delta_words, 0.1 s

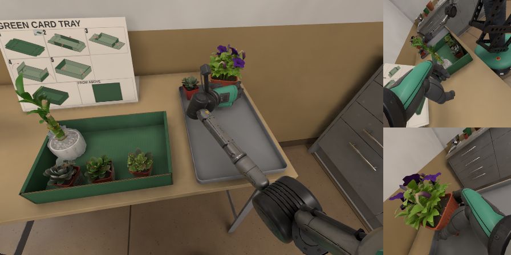R 136 400 590, 4 31 95, 100 1 -4, 96, tips 14 -14 122, 21 105 125, 3 91 126, -12 91 122, -28 91 109. L -537 319 252, 7 100 1, -99 7 -15, 37, tips 15 -21 124, 21 -73 126, 4 -73 125, -12 -73 121, -27 -75 109. Base. Head -10 40. Camera 1282, 2 74 67, 100 -2 0

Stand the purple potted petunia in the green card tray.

R left 1 up 16 near 1 tipaway 0 close 15t501529504i499483504m502483497r500500500l500501500 L right 0t500500500i500501500m500500500r500500500l500500500 B500500500 E500500
